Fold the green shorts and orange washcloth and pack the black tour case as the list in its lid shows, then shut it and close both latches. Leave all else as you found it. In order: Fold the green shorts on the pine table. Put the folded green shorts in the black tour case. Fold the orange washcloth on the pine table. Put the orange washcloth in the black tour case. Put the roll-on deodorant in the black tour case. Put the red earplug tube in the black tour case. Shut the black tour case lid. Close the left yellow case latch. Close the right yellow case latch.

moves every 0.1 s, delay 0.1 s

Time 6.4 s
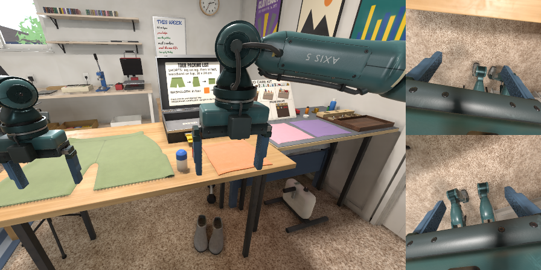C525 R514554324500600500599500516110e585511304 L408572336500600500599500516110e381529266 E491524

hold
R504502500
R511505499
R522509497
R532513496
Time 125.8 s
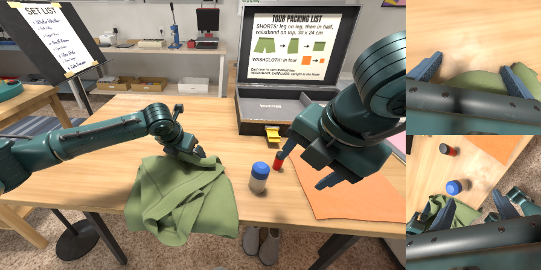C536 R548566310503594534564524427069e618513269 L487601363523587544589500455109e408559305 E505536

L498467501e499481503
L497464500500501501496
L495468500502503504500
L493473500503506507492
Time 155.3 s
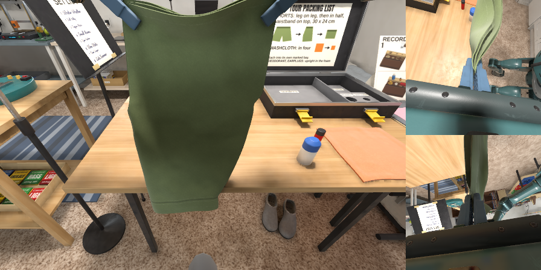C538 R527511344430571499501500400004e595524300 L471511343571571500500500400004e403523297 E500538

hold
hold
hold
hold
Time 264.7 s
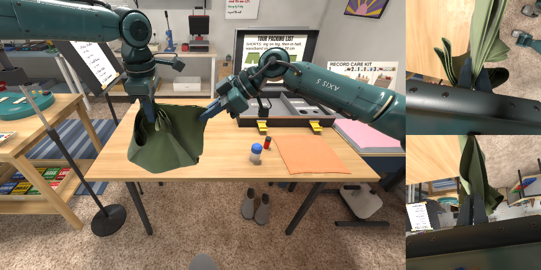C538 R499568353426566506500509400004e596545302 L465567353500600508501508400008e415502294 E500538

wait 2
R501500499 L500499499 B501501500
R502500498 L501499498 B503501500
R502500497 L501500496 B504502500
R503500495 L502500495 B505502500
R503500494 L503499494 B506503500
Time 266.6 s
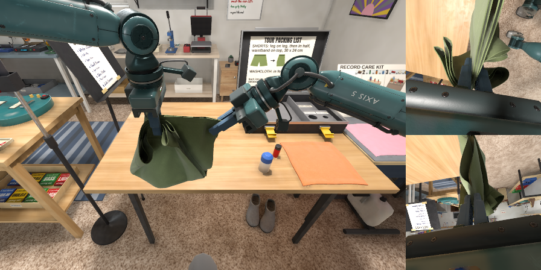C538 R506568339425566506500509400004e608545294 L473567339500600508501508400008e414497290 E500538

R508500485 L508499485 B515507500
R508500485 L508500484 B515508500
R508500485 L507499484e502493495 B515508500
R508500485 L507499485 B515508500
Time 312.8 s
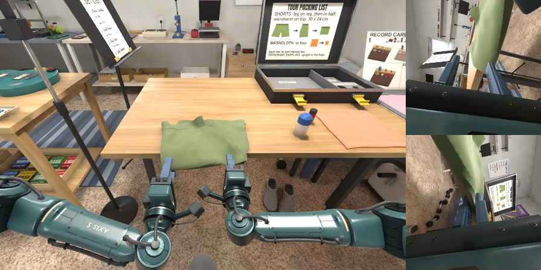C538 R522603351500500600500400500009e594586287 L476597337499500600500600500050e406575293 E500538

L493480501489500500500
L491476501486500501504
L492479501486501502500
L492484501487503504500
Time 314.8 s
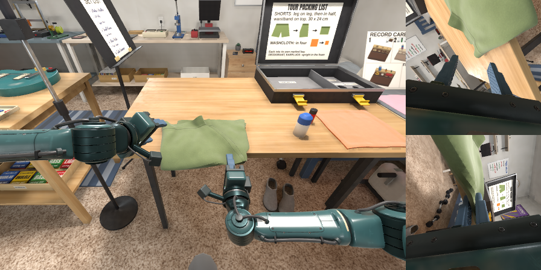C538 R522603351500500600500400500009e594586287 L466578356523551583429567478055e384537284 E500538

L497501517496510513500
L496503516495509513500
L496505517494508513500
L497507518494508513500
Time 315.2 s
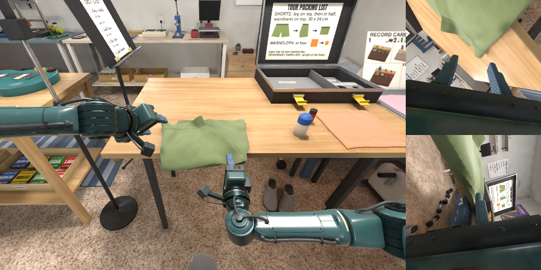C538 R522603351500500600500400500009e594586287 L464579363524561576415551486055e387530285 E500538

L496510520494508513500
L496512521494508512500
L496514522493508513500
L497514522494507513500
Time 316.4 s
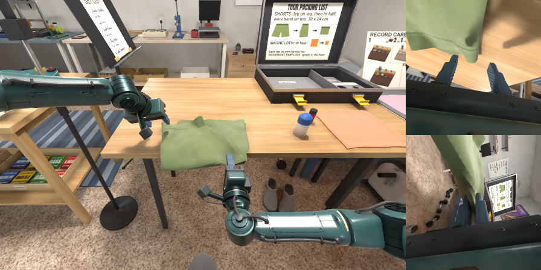C538 R522603351500500600500400500009e594586287 L461588379514580559402517500055e402524297 E500538

L500504503500500500496
L501508505
L502509507500500500494
L502511507
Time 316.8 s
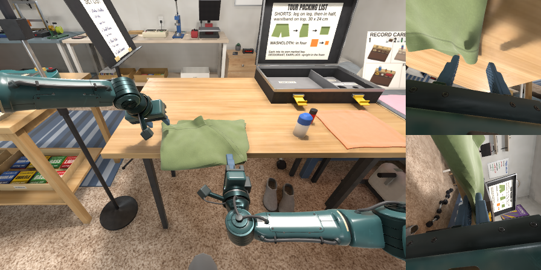C538 R522603351500500600500400500009e594586288 L461590381514580559402517500048e402525297 E500538

L501511507500499500497
L501511508
L501510508
L501508506
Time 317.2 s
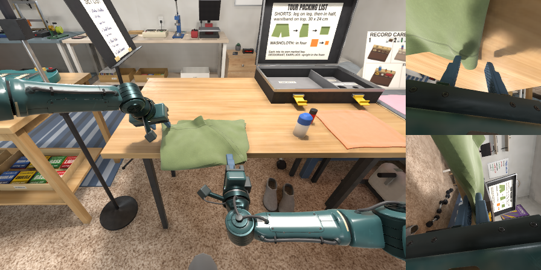C538 R522603351500500600500400500009e594586287 L462595384513580559402517499045e405528300 E500538

L501505503e505500503
L500503502
L500500501
hold
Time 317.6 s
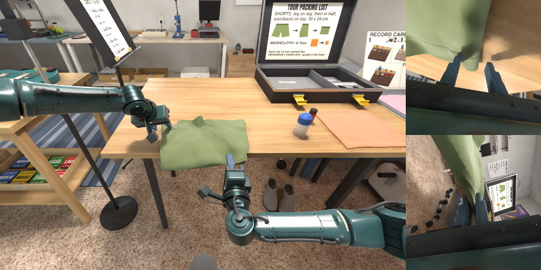C538 R522603351500500600500400500009e594586288 L462597386513580559402517499045e407529301 E500538

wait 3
L500501500
L500503500
L500505500
L500505500
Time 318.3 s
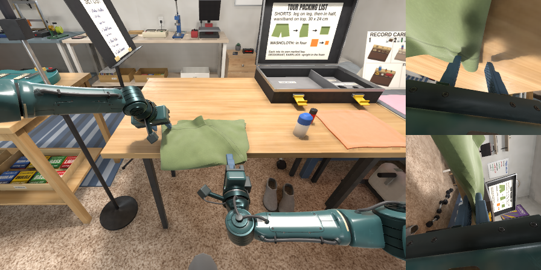C538 R522603351500500600500400500009e594586287 L462597386513580559402517499045e407529301 E500538

L500505500
L500505500
L500505500
L500505500
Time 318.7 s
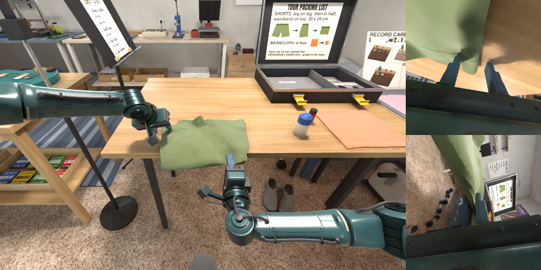C538 R522603351500500600500400500009e594586287 L462599386513580559402517499045e407530301 E500538

L500505500
R500500500500500500500 L500500500
hold
hold
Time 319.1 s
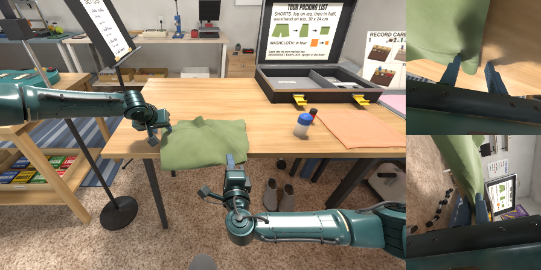C538 R522603351500500600500400500009e594586287 L462600386513580559401517499045e407531301 E500538

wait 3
L502500501500500500493
L503500501500500500488
L503500500
L502500500500500500492
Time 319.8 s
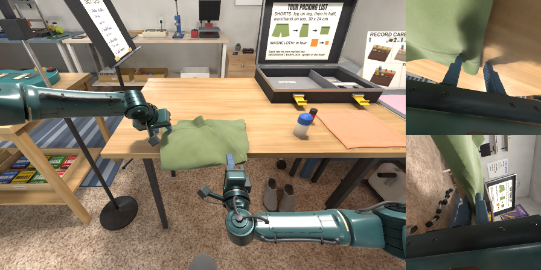C538 R522603351500500600500400500009e594586287 L463600386513580559402517499035e407531301 E500538

L503500500
L503500500500500500494
L503500500
L502500500500500500495
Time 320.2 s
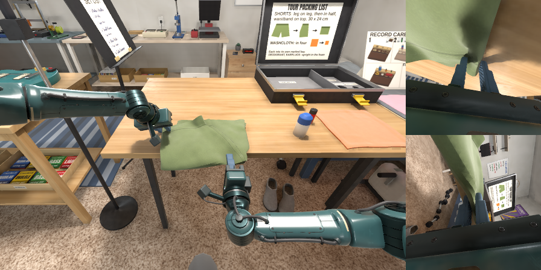C538 R522603351500500600500400500009e594586287 L464600386514579559402517499021e408531302 E500538

L502500501
L503500500500500500494
L503501500
L503501500500500500497
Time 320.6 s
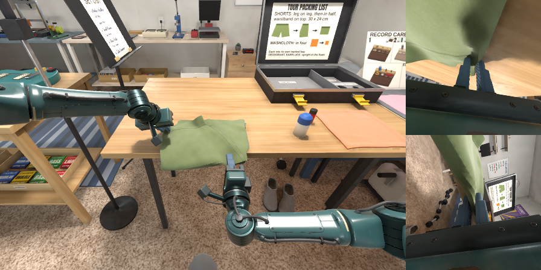C538 R522603351500500600500400500009e594586287 L465600386513579559402517499011e409531302 E500538

L503500500
L503500500500500500495
L503500500
L503501500
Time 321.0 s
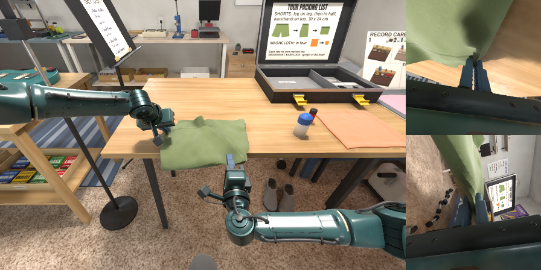C538 R522603351500500600500400500009e594586288 L466599386513579559402517499004e409531302 E500538

hold
hold
hold
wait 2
L501499501499501500500
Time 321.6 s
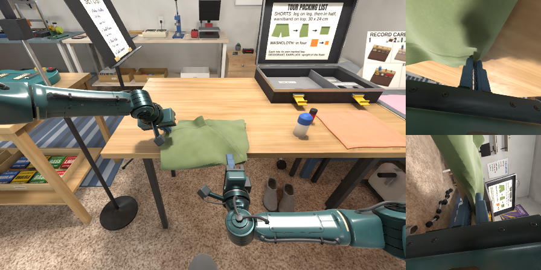C538 R522603351500500600500400500009e594586288 L466599386513579559402517499004e410531303 E500538

L501496502
L502493503500502500500
L503491504500503500500
L503492505500503500500
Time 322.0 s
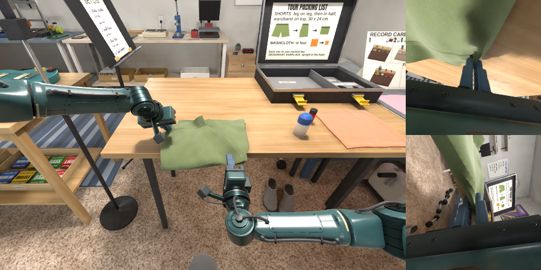C538 R522603351500500600500400500009e594586287 L467597386515580558402517501004e410530303 E500538

L504494505500503500500
L504495507500503500500
L505496508500504500500
L506497509500504500500
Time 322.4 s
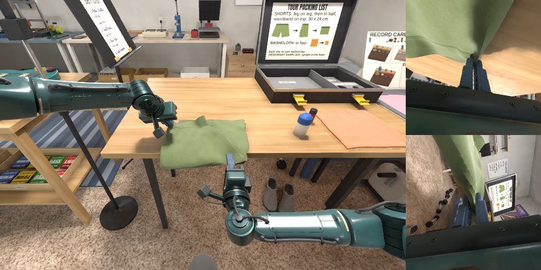C538 R522603351500500600500400500009e594586287 L469595389517580557402517506004e411530303 E500538

L507499509500504500500
L506499509501504500500
L506500508501504500500
L506501508500504500500
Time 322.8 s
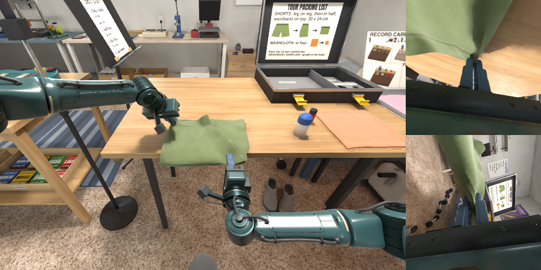C538 R522603351500500600500400500009e594586287 L471594393520580557402517511004e414532305 E500538

L507502508500504500500
L506503508500504499500
L506504507501504499500
L505504506501503500500
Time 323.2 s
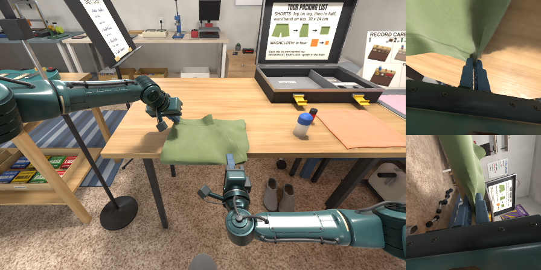C538 R522603351500500600500400500009e594586288 L474595396524580555403518517004e417535306 E500538

L504502504500502500500
L502501502500501500500
hold
hold
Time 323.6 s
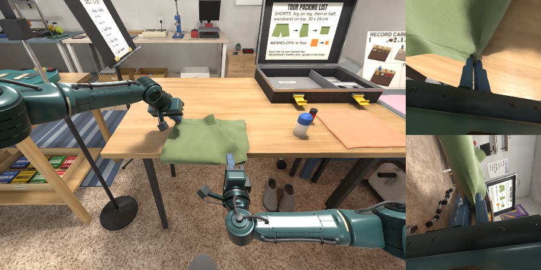C538 R522603351500500600500400500009e594586287 L475596397525580555403517520004e419536307 E500538

hold
hold
L499501500500501500510
L498502500
L497502501
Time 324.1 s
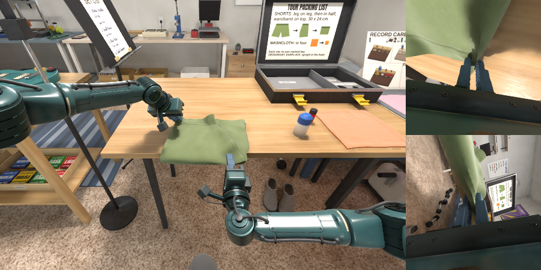C538 R522603351500500600500400500009e594586287 L475596397526580554404517520014e419537307 E500538

L498501501500500500508
L498501500
L497501500500500500509
L496500500
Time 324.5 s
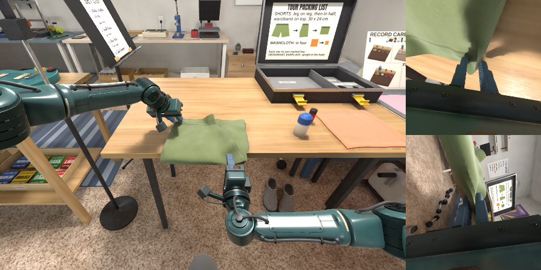C538 R522603351500500600500400500009e594586287 L474597397526580554404517520026e418537307 E500538

L496499501500500500509
L495498501e498497499
L495498501e498497499
L497498500e498498499
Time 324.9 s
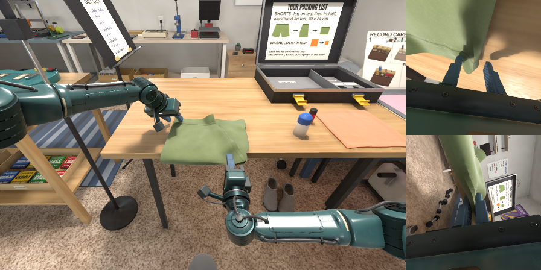C538 R522603351500500600500400500009e594586287 L472596398526580555404517520040e418537307 E500538

Le500498500
hold
hold
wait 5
L498490497500500500503
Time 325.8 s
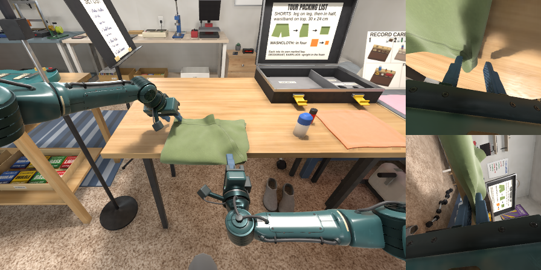C538 R522603351500500600500400500009e594586287 L471596398526580554404517520040e417536306 E500538

L497480493500499499507
L496473488501498498500
L496475483502497496503
L497480478503494492500
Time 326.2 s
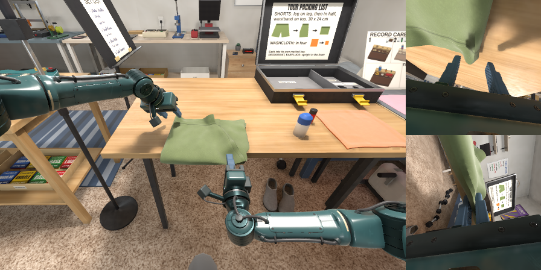C538 R522603351500500600500400500009e594586287 L470589395526579555404518519047e413532304 E500538

L498487475504492489500
L499491472504491487500e472491481
L500492469504491487505
L501493467505491487500
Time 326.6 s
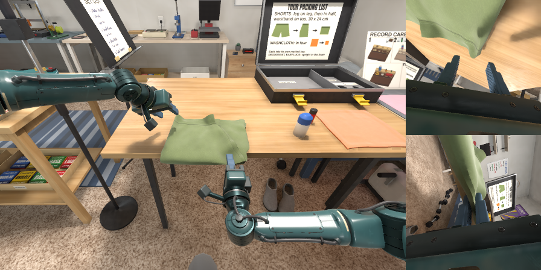C538 R522603351500500600500400500009e594586287 L469582382531570564406534509054e399526295 E500538

L502494468505491487503
L502495469504491486500
L501495473504491486500
L501497477504491487500
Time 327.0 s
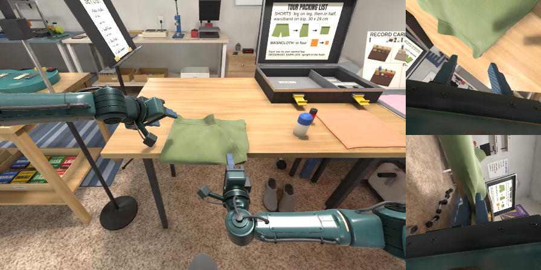C538 R522603351500500600500400500009e594586287 L470579370535560572413549501058e391530289 E500538

L502498480504490487504
L502499482503489488500
L502500483502489488500
L502500484501489487500
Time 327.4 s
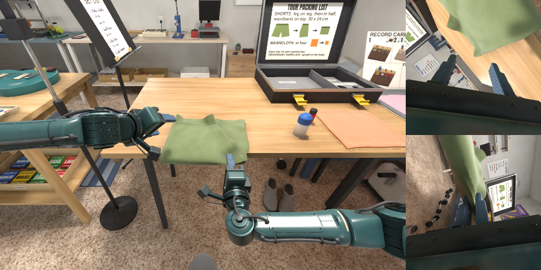C538 R522603351500500600500400500009e594586287 L471578361533549581424564493062e386539285 E500538

L502501485501489487500
L502502486502489488500
L503502486502489488504
L503502487502489488500
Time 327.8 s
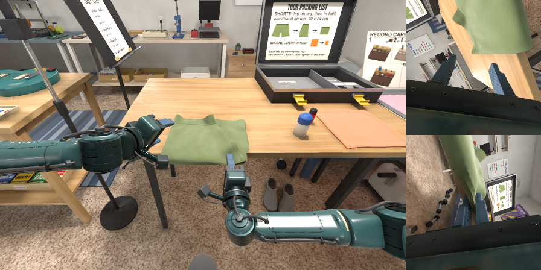C538 R522603351500500600500400500009e594586287 L472578354528541587439577483062e385546285 E500538

L503504487501489488505
L503505488501489488500
L503505488502489488500
L502506489502489488500e513515508
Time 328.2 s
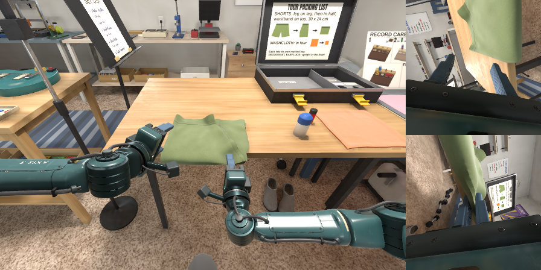C538 R522603351500500600500400500009e594586287 L473580349520535592458587476067e388554287 E500538

L502507489501489488500
L503508490501489488500
L503508490501489488504
L502509491502488488500
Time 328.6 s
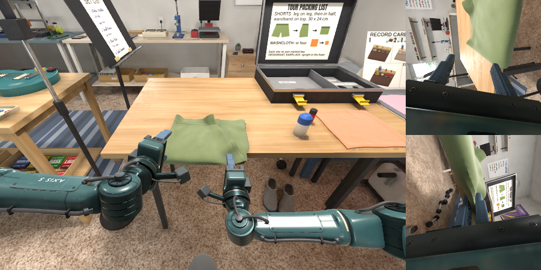C538 R522603351500500600500400500009e594586287 L474583344511529595478594473067e393561290 E500538

L502510492503489488500
L503514493506492491500
L503519494509495495500
L503528495513498498500
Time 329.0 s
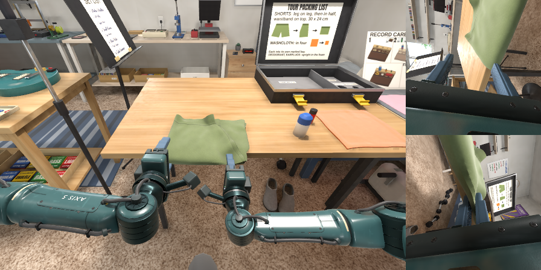C538 R522603351500500600500400500009e594586287 L475587340501523597498597477071e400571291 E500538

L503536495515499499500e511524493
L504533495513500500500e511520495
L503523496509500500500e508515496
L501512498e504507498
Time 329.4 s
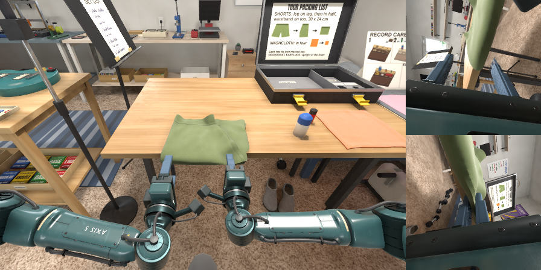C538 R522603351500500600500400500009e594586287 L477600338499504600500600496071e405581289 E500538

L500504500501500500500
hold
hold
L500499508
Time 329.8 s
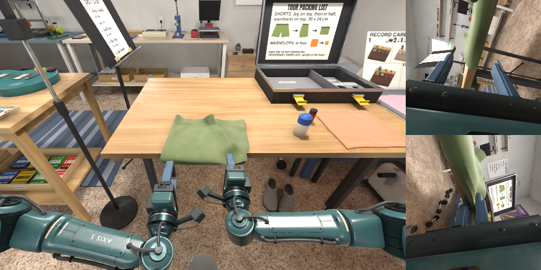C538 R522603351500500600500400500009e594586287 L477603338499500600500600500071e406582288 E500538

L500498517
L500498521
L500498520
L501498520
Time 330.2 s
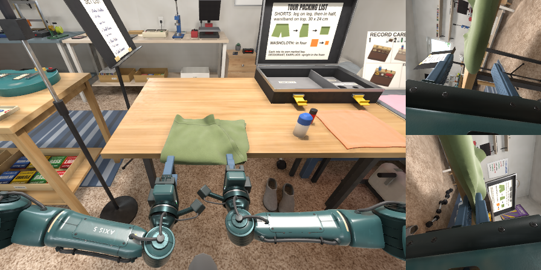C538 R522603351500500600500400500009e594586287 L477603343499500600500600500071e406581289 E500538

L501497521500501500500
L501497520e501492506
L500497518499500500492e501492506
L500496511
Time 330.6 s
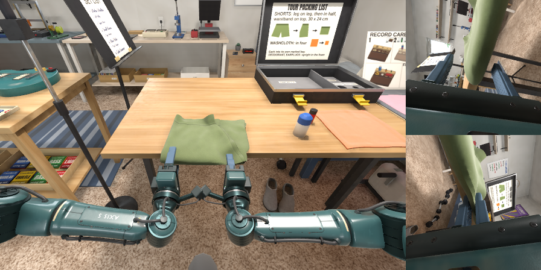C538 R522603351500500600500400500009e594586287 L477602352500500600500600500071e406579291 E500538

L500495503500500501490
L499495498
L499495498500500500493
L500495498
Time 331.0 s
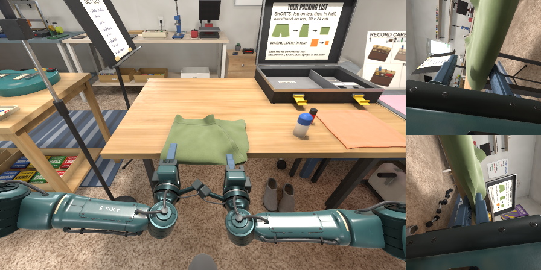C538 R522603351500500600500400500009e594586287 L477600354499500600499600500058e406577292 E500538

L500496498500500500493
L500496498
L500497499500500500493
L501499500
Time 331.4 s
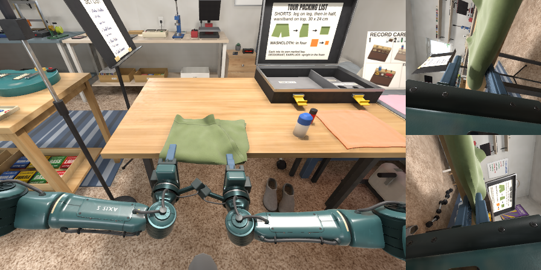C538 R522603351500500600500400500009e594586287 L477598354499501600500600499044e406576292 E500538

L500502501500500500494
L500503502
L500503502500500500493
L501503502
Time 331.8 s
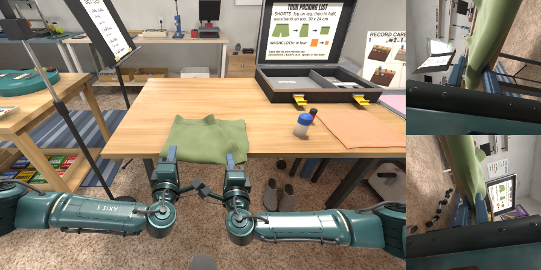C538 R522603351500500600500400500009e594586287 L477598354499501600500600499031e406577292 E500538

L500503502500500500492
L500503501
L500503500500500500493
L500503500
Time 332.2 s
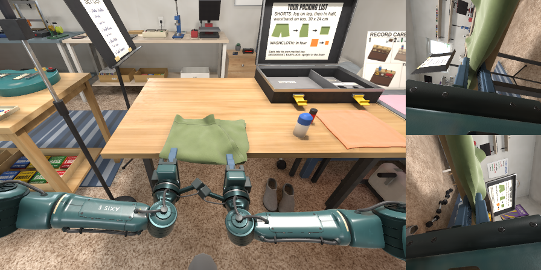C538 R522603351500500600500400500009e594586287 L477599355499501600500600499016e406577292 E500538

L500503500500500500495
L500503500500500500495
hold
L500501501
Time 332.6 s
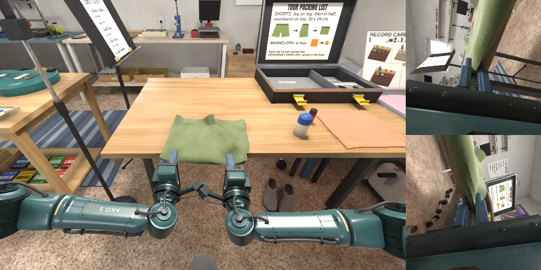C538 R522603351500500600500400500009e594586287 L477601355499500600500600500009e406578292 E500538

hold
hold
L500500500
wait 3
R500496501499501500500 L500496500499501500500
R500491502497502500500 L500490501498502500500
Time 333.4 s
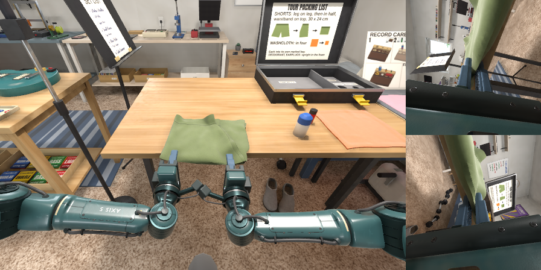C538 R522603351500500600500400500009e594586287 L477601355500501600500600499009e406578292 E500538

R500483503496503500500 L500483502497504500500
R500477505496503500500 L499478503496505500500e488481502
R500475506495503500500 L499476504496504500500e489479503
R500475507495502500500 L500476505495502501500
